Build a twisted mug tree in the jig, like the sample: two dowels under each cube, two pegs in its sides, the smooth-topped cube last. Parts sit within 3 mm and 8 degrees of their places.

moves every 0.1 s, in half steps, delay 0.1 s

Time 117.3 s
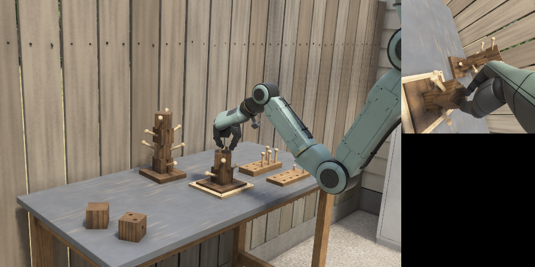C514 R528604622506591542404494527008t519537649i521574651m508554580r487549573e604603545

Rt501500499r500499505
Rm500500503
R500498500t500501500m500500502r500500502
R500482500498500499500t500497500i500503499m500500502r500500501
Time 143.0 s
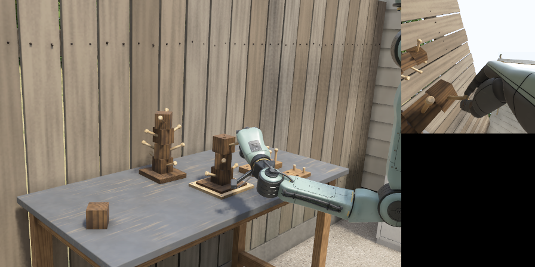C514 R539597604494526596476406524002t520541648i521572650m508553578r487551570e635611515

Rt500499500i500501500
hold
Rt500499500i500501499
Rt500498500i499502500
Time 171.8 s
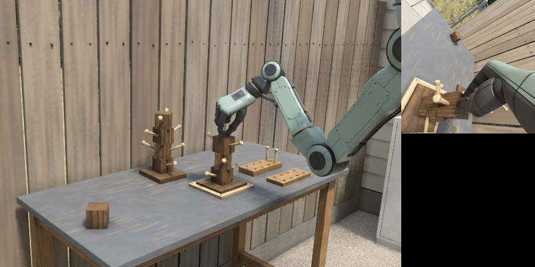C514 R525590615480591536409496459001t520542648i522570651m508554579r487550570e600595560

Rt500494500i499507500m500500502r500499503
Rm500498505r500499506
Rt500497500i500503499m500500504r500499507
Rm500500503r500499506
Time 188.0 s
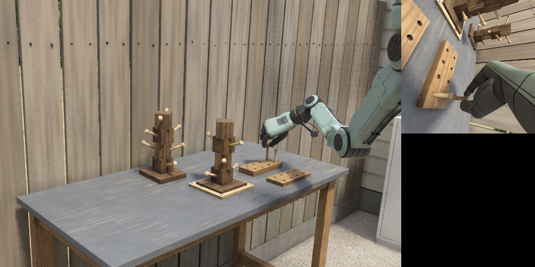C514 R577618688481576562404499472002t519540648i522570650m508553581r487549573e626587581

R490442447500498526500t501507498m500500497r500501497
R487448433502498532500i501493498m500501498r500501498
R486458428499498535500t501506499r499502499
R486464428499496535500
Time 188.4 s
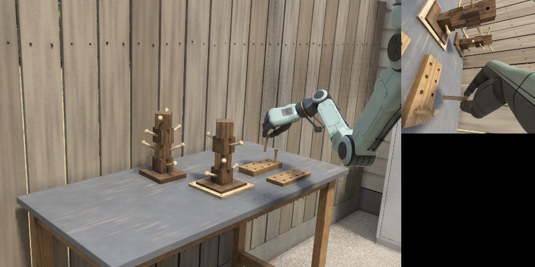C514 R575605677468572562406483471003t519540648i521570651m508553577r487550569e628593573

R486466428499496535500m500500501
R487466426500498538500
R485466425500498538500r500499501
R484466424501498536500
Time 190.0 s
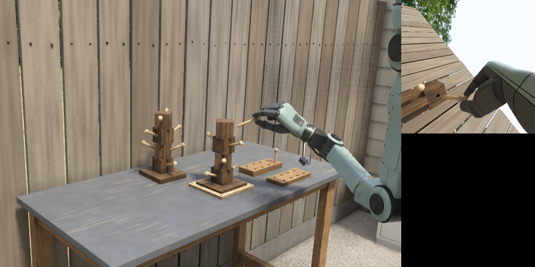C514 R553578618421511560463414466003t520540649i521570651m508554579r486551569e633611516

R500500500
hold
hold
R497502501501500498500
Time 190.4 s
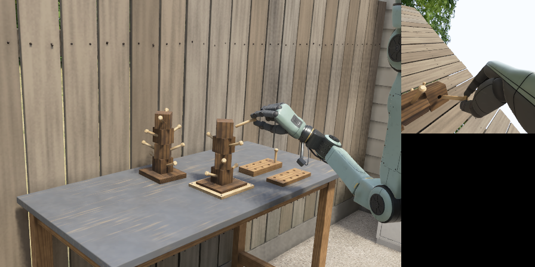C514 R553578618421511560463413466003t520540649i521570651m508554579r486551569e633611516

R494502499502502497500
R492502497
R492504497
R491504499
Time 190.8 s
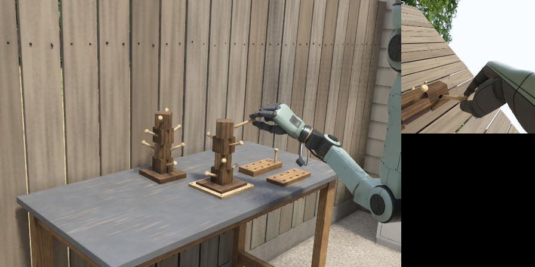C514 R552579618421511561461414466003t520540649i521570651m508554579r486551569e633611516

R492504502
R493504500
R493502500
R493502500
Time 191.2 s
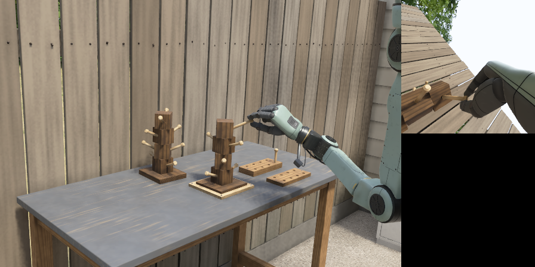C514 R550580618421511561461414466003t520540649i521570651m508554579r486551569e633611516

R494504501
R493504500
R491504499499500502500
R491506499
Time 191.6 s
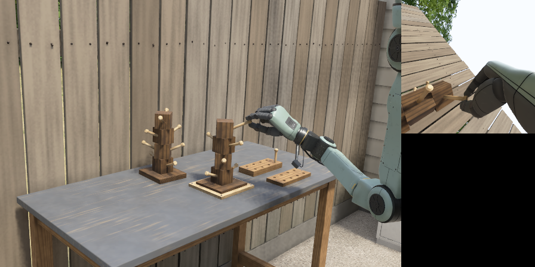C514 R548580618421511561461414466003t520540649i521570651m508554579r486551569e633611517

R491508499501500503500
R493508500500500504500
R493506500500500504500
hold
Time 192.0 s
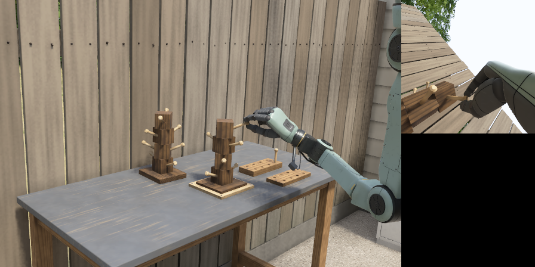C514 R546582618421510561463413466003t520540649i521570651m508554579r486551569e633611517

hold
R500502500
hold
Rt501505499i501495499
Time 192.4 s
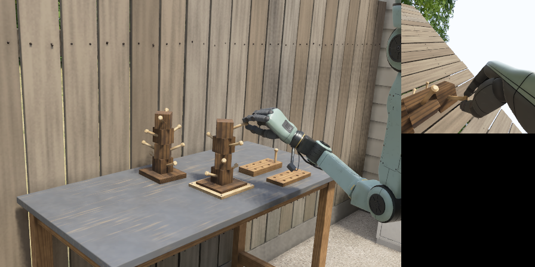C514 R546582618421509561464413466003t520540649i521570651m508554579r486551569e633611517

Rt500502500i500498500
Rt500499500i500500499
R500502500i500500499
Rt500499500i500501500
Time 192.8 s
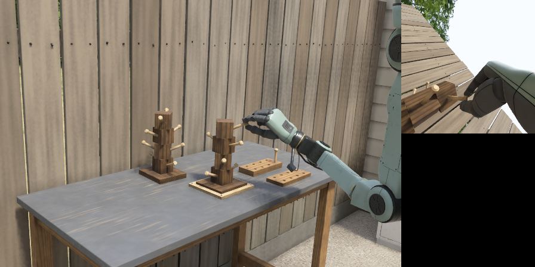C514 R546582618421509561464413466004t519539649i521571651m508554579r486551569e633611517

hold
Rt500497500i499503500
Rt500494499i499507499m500500502r500499503
Rm500498505r500499506
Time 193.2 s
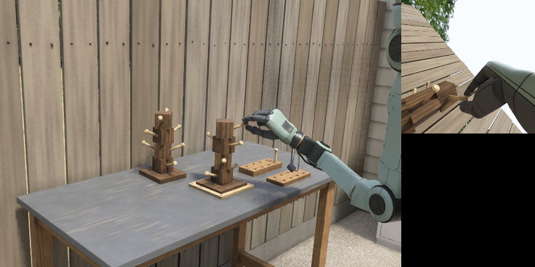C514 R546583618421509561464413466007t519537649i521573651m508554579r486551569e633611517

Rt500498500m500500504r500499507
Ri500501500m500500503r501499506
R504498500m500500503
R519494495m500500503r500500502
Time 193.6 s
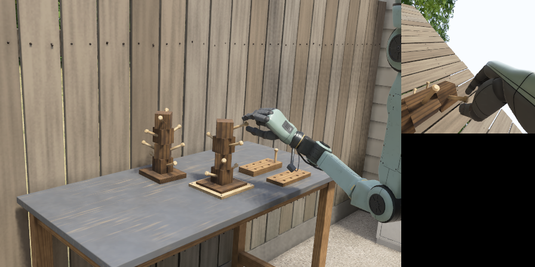C514 R546583618421509561464413466014t519533649i520579650m508553583r486549577e633611517

R537492493500500496500
R555494510501502487500m499500503r500500501
R564502533501506475500
R556516554501508468500m500500502
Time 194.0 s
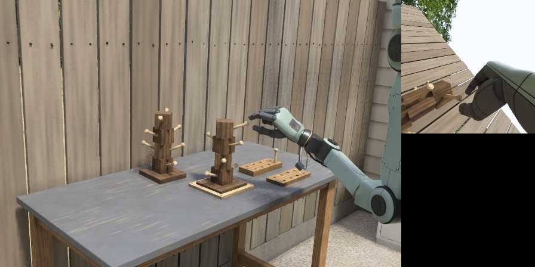C514 R553582618422512561460415466014t519533649i521579650m508553587r486549579e633611515

R542528566501508465500m500500502
R529532570501508465500
R528530569502508466500
R529530567502508466500
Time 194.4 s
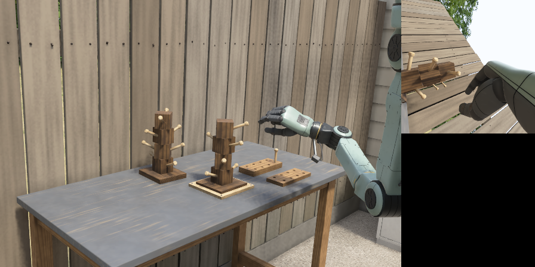C514 R564588632431530566438428468013t519533649i521579650m508552589r487549579e632611525

R529530567501508465500
R528530569501508465500
R528532569501508465500
R525534570501508465500
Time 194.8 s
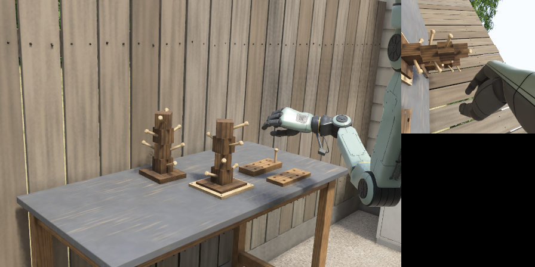C514 R571595647445546569420447471013t519533649i521579650m508552589r487549579e632609538

R525536570502508463500
R525534570502508463500
R524534567502508466500
R524540567502508466500
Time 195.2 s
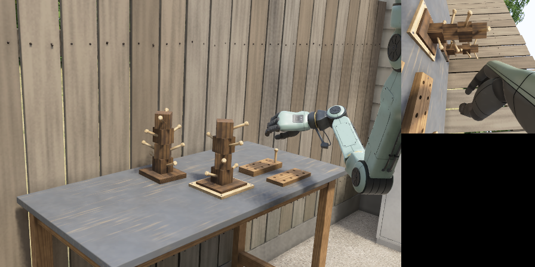C514 R578604663463558573407471476013t519533649i521579650m508552589r487549579e632605552

R524546564502508466500
R519552552501506472500
R515556537501506479500
R507550519500504488500
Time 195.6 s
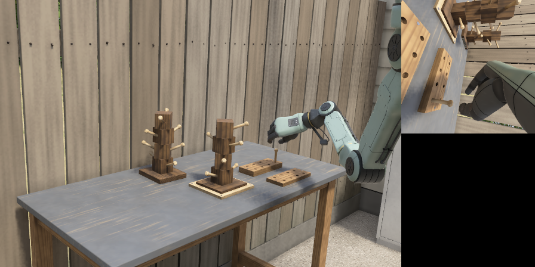C514 R584614677481564575402494480013t519533649i521579650m508552589r487549579e630600562

R501538506
R500520500
R499506497
hold
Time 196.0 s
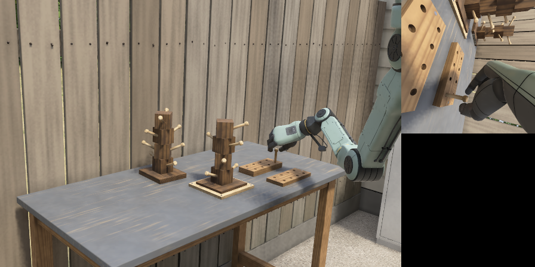C514 R585623680486565575402499482013t519533649i521579650m508552589r487549579e630600562

hold
R500500500501500498500t500503500i500499500
Rt500506500i500496500
R498500499t500506500
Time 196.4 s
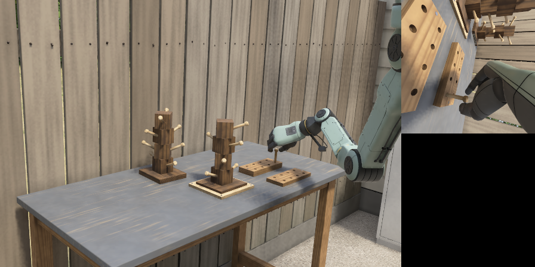C514 R585623680486564575402500482012t519535649i521579650m508552589r487549579e630600562

Rt500505500i500495500
Rt500505500i500495500
Rt500505500i500495500
Rt500501499i500499499
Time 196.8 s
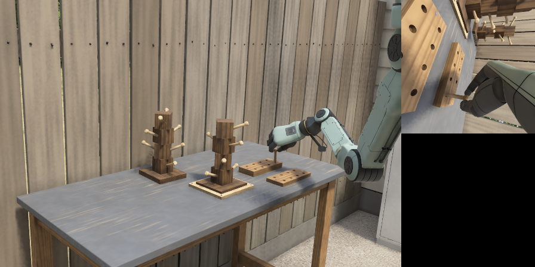C514 R585623680486564575402500482003t519541649i521573650m508552590r487549579e629600562

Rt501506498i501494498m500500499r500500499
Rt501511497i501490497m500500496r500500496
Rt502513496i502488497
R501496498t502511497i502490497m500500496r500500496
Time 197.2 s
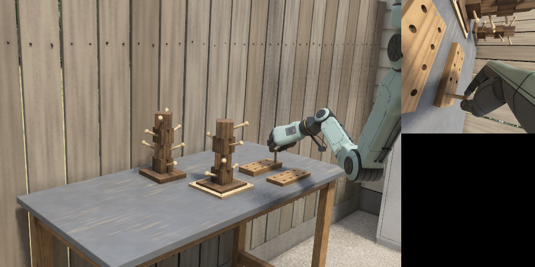C514 R585623680486564575402500482001t519542649i521572650m508553587r487549577e629600562

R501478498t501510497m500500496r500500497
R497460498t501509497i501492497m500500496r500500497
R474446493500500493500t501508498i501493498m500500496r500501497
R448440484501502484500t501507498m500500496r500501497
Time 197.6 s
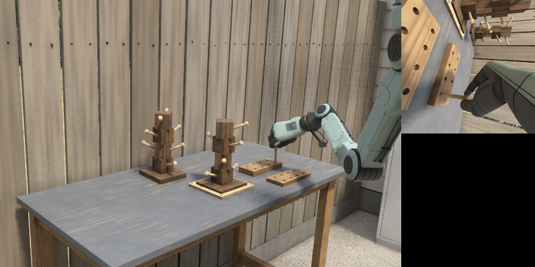C514 R584617679487564575402500482001t520542649i522572650m508553582r487549573e629600563

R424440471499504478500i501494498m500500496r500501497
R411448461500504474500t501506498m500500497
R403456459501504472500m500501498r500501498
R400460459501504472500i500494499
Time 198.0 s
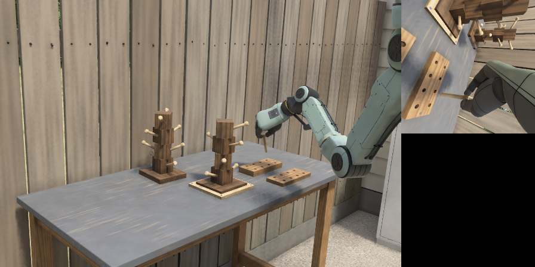C514 R567605673500565576403518484001t520542648i522572650m508553578r487550569e620598565

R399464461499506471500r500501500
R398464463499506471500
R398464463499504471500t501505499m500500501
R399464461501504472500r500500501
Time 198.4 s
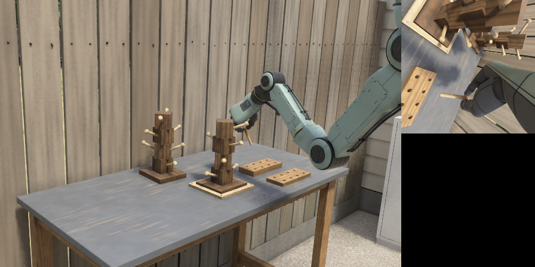C514 R546597664518564575409539488002t520542648i521573650m508554577r487551569e603592567

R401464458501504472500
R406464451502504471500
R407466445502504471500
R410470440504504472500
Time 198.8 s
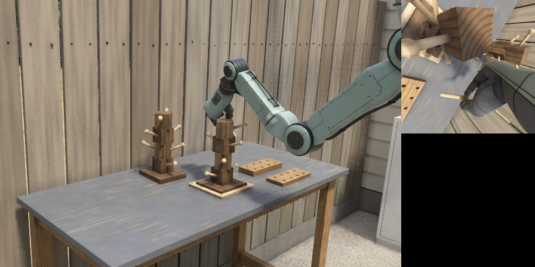C514 R525588654534557575419559492002t520542649i521572650m508554578r487551570e583581567

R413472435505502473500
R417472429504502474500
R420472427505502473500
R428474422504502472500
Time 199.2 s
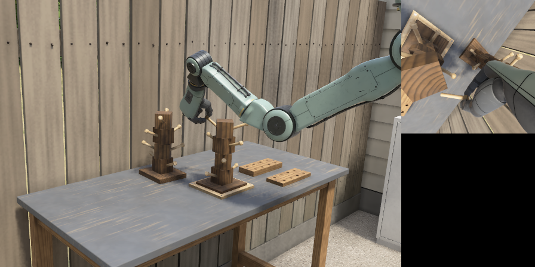C514 R506582640547546575434575496002t520542649i521572650m508554578r487551570e564569561

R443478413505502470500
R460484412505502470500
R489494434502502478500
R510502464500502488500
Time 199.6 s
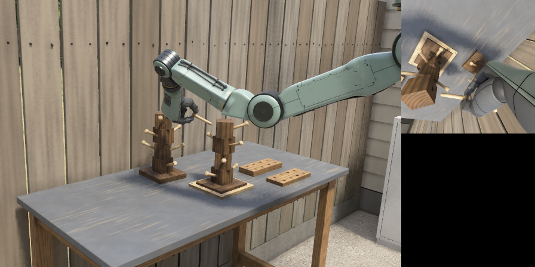C514 R495577621557531576453588500002t520542649i521572650m508554578r487551570e550557551

R515506488
hold
R502502501
hold
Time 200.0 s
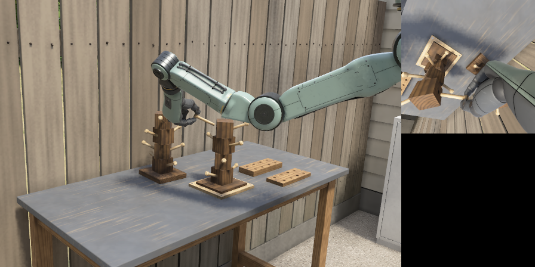C514 R498577619559529575455589500002t520542649i521572650m508554578r487551570e550558548

hold
hold
R502500501
R504500500500502504500
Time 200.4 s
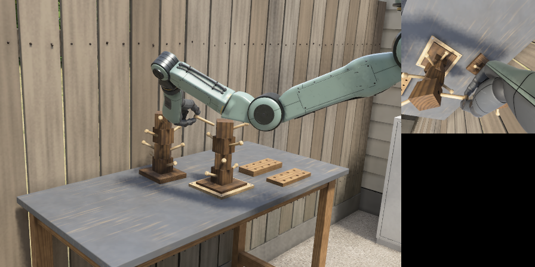C514 R498578618559529575455589500002t520542649i521572650m508554578r487551570e550558548

R507500500
R510502499501502503500
R512504500
R509504501
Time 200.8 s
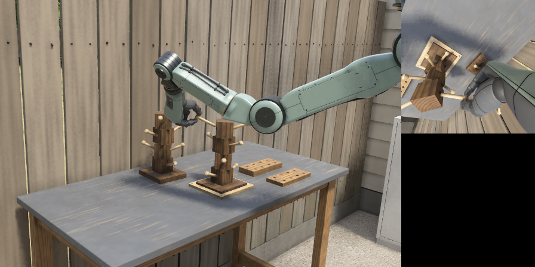C514 R499578618559531575453588501002t520542649i521572650m508554578r487551570e551560549

R507504500
R507504500
R507502500
R506502501
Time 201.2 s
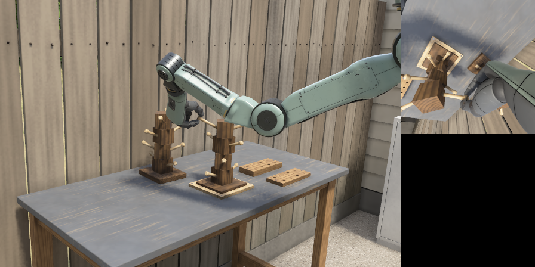C514 R501579618559531575453588501002t520542649i521572650m508554578r487551570e553562548

R504504500
hold
hold
hold
R504500500
